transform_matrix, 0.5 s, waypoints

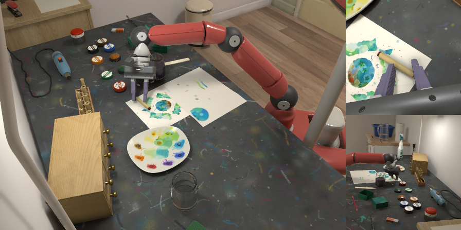R 628 279 779, -6 58 -81, 99 10 0, 31. Camera 301 1046 1503, 18 -69 -71, -97 -22 -3
matrix: -0.082 0.995 -0.061 0.628 0.806 0.102 0.583 0.279 0.586 -0.001 -0.810 0.779; gripper: 0.031

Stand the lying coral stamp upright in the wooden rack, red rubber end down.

matrix: -0.081 0.995 -0.061 0.628 0.806 0.101 0.583 0.279 0.586 -0.002 -0.810 0.792; gripper: 0.001
